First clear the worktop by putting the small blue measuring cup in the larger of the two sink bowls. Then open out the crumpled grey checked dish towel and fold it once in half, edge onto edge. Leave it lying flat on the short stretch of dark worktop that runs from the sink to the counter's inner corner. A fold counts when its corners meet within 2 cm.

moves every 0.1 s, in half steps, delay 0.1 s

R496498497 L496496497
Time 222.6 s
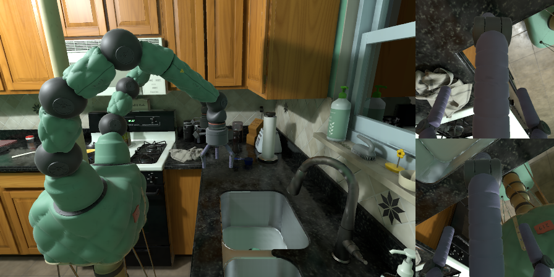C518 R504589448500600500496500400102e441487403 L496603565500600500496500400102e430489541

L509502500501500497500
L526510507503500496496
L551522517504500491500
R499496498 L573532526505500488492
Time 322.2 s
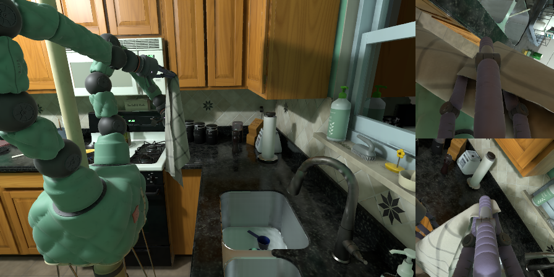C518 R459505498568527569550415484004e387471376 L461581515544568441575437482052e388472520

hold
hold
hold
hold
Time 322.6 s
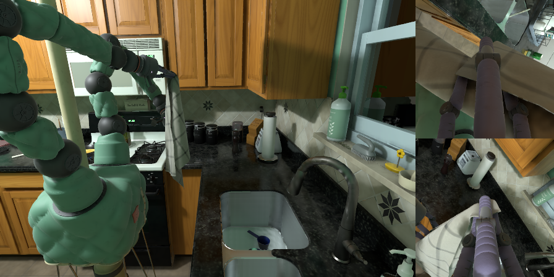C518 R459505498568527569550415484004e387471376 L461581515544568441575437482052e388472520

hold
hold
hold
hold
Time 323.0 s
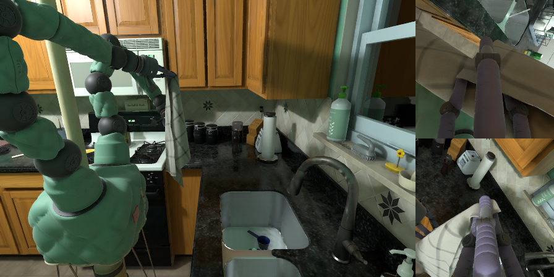C518 R459505498568527569550415484004e387471376 L461581515544568441575437482052e388472520

L494504501500500500493
L492508502500500500490
L492508502500500500490
L494502501500500500490
L496498497500500500460
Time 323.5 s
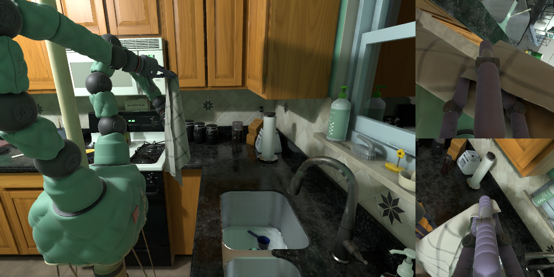C518 R459505498568527569550415484004e387471376 L460583516544568441575437482042e389472521

L496496497500500500460
L498496496502500499460
L497498499502500499490
L497498499500500500464
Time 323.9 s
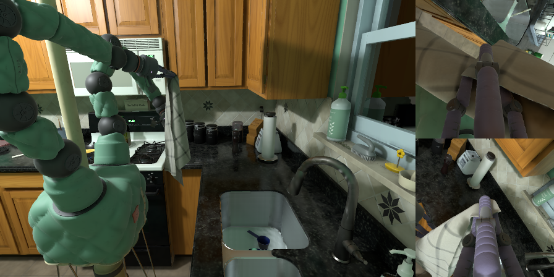C518 R459505498568527569550415484004e387471376 L460583516544568441575437482029e389472521

L496498497500500500500
hold
hold
hold
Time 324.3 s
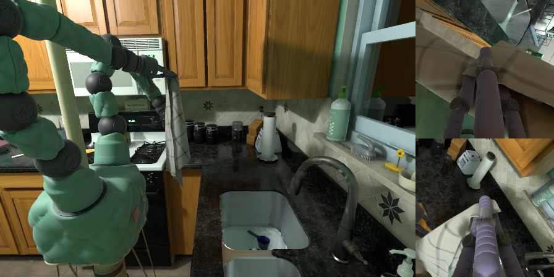C518 R459505498568527569550415484004e387471376 L460583516544568441575437482022e389472521

hold
hold
hold
hold
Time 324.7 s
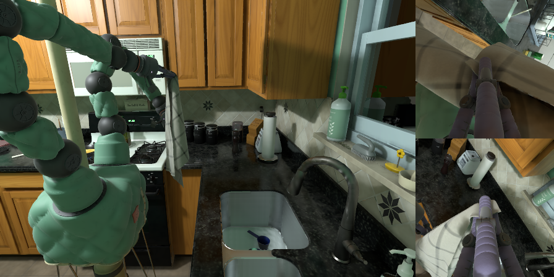C518 R459505498568527569550415484004e387471376 L460583516544568442575437482004e389472521

hold
hold
hold
hold
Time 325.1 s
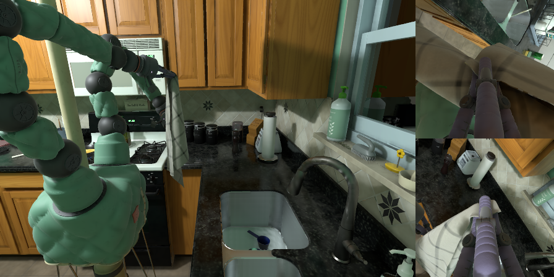C518 R459505498568527569550415484004e387471376 L460583516544568442575437482004e389472521

hold
hold
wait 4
R496496497499496498500 L500490509507504501500
R497498499496494496500 L501486520514510502500
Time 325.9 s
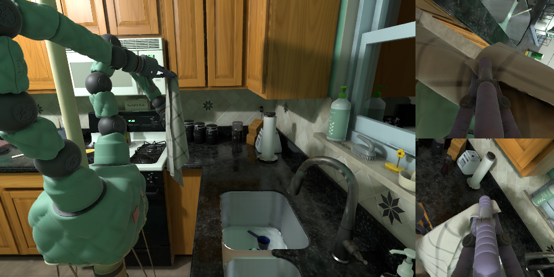C518 R459505498568527569550415484004e387471376 L460583516544568442575437482004e389472521

R499498498492490493500 L501478533523516502500
R500500500490488489500 L501474542530522505500
R501500502487484487500 L502468553537526506500
R499502503486482485500 L505462563544530507500
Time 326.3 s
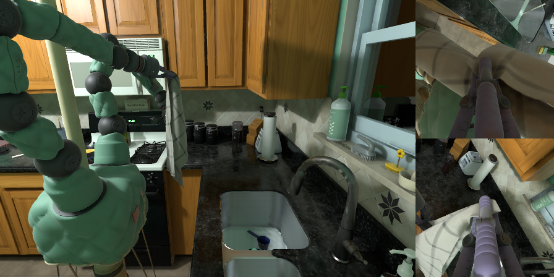C518 R459505498565527571547412491004e387471376 L461580522537577447574441467004e387471519

R500504504482478482500 L506456573549534509500
R500508504482474478500 L506452582553536511500
R502512508480472474500 L507448593554536513500
R504518507481470471500 L507448597555532515500
